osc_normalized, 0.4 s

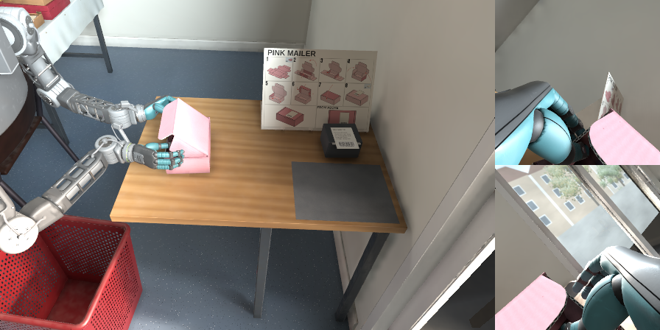R 525 -74 103, 94 30 -13, 32 -92 21, 43, tips 15 18 125, 21 76 125, 3 75 125, -13 76 121. L 540 134 104, 88 -45 -13, -47 -86 -19, 2, tips 15 -36 124, 21 -55 125, 5 -52 126, -13 -49 122. Base. Camera 618 -937 861, 11 71 -70, 99 -13 2

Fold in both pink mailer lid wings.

[-0.168, -0.041, 0.002, -0.010, 0.022, 0.021, 0.10, 0.000, 0.000, 0.000, 0.000, 0.000, 0.000, 0.000, 0.000, 0.000, 0.000, 0.000, 0.000, 0.000, 0.000, 0.000, 0.000, 0.000, 0.000, 0.99, 0.000, 0.000, 0.000, 0.000, 0.000, 0.000, 0.000, 0.000, 0.000, 0.000, 0.000, 0.000, 0.000, 0.000, 0.000]
